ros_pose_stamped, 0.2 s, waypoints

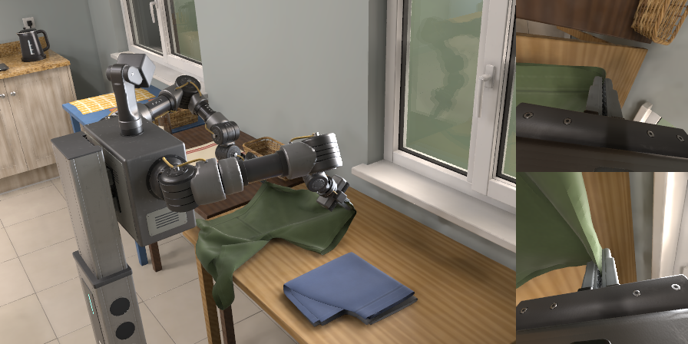R 687 -201 885, 67 0 -74, 74 0 67, 3. L 602 206 864, 67 0 -74, 74 0 67, 3. Base. Camera -434 -1486 1836, 47 77 -43, 83 -55 -8
right_pose: {position: {x: 0.6868, y: -0.2005, z: 0.8853}, orientation: {x: 0.660, y: 0.660, z: 0.252, w: 0.255}}
right_gripper: {position: 0.0032}
left_pose: {position: {x: 0.6016, y: 0.2059, z: 0.8637}, orientation: {x: 0.659, y: 0.660, z: 0.255, w: 0.255}}
left_gripper: {position: 0.0031}
base: {forward: 0.0000, left: 0.0000, turn_left: 0.000}

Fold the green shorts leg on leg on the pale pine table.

right_pose: {position: {x: 0.7118, y: -0.1950, z: 0.8770}, orientation: {x: 0.659, y: 0.658, z: 0.259, w: 0.257}}
right_gripper: {position: 0.0047}
left_pose: {position: {x: 0.6256, y: 0.2117, z: 0.8584}, orientation: {x: 0.657, y: 0.659, z: 0.258, w: 0.260}}
left_gripper: {position: 0.0000}
base: {forward: 0.0001, left: 0.0000, turn_left: 0.000}
